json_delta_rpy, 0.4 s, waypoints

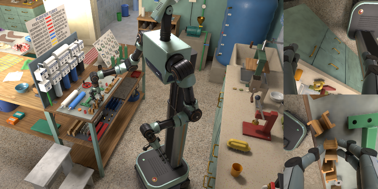R 450 -419 56, 5 5 -100, 67 -75 -1, 24, tips 0 -21 146, 12 21 146, -12 20 147. L 223 313 77, -36 17 -92, -5 -99 -16, 126, tips 0 75 145, 12 -74 147, -12 -74 147. Base. Camera 711 1093 1293, -33 -71 -62, -91 42 -1

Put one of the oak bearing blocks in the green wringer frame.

{"right": {"position": {"x": 0.0, "y": -0.1, "z": 0.0}, "grip": 0.06, "thumb": {"thumb_x": 0.0, "thumb_y": 9.3, "thumb_z": -3.4}, "index": {"index_x": 0.0, "index_y": -5.8, "index_z": -1.8}, "middle": {"middle_x": 0.0, "middle_y": -6.5, "middle_z": -2.0}}, "left": {"position": {"x": -0.1, "y": -0.1, "z": 0.1}}, "base": {"forward": 0.0, "left": -0.1, "turn_left": 0.0}}
